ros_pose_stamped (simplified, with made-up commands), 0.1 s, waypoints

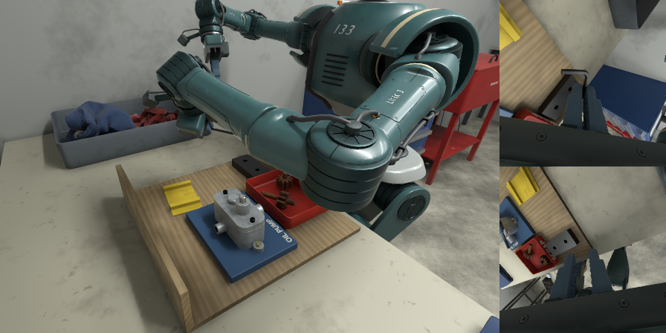R 366 -189 215, -2 41 -91, 0 -91 -41, 18. L 416 29 171, -22 -66 -72, -39 -61 69, 4. Base. Camera 453 654 432, -19 -84 -51, -98 21 1
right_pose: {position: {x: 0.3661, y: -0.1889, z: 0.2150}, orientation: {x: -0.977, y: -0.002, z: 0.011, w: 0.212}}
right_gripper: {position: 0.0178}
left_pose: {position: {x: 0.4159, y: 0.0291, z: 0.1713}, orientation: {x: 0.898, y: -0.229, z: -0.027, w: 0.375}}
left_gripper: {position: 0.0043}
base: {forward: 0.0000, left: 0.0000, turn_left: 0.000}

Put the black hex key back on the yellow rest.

right_pose: {position: {x: 0.3909, y: -0.2860, z: 0.2251}, orientation: {x: -1.000, y: -0.002, z: 0.002, w: 0.005}}
left_pose: {position: {x: 0.4594, y: 0.0501, z: 0.1318}, orientation: {x: 0.841, y: -0.465, z: -0.098, w: 0.259}}
left_gripper: {position: 0.0000}
base: {forward: 0.0000, left: -0.0002, turn_left: -0.001}
